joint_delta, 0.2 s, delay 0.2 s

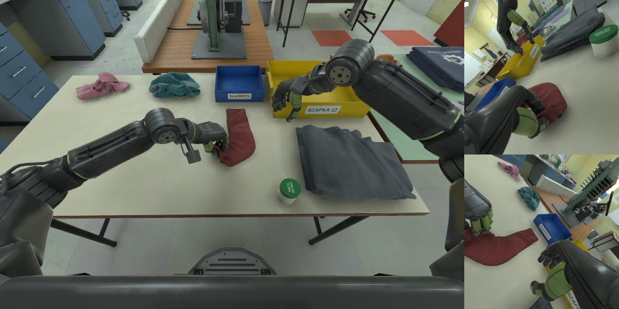R joints 71 47 -61 106 67 -73 24, 525 -156 140, 0 1 -100, 86 50 1, 40, tips 15 19 124, 21 74 125, 4 74 125, -13 75 122, -28 77 109. L joints 53 41 -63 114 57 -57 11, 452 44 38, 7 -11 -99, -57 81 -13, 5, tips 16 -40 123, 20 -60 125, 4 -60 125, -13 -55 122, -28 -57 109. Torso joints 336. Base. Head 0 54. Camera 96 0 515, 59 0 -81, 0 -100 0

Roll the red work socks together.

R500500500501500500500501t500500500i500500500m500500500r500500500l500500500 L598404465416551317538495t501487495i500509497m501504498r500501500l500500500
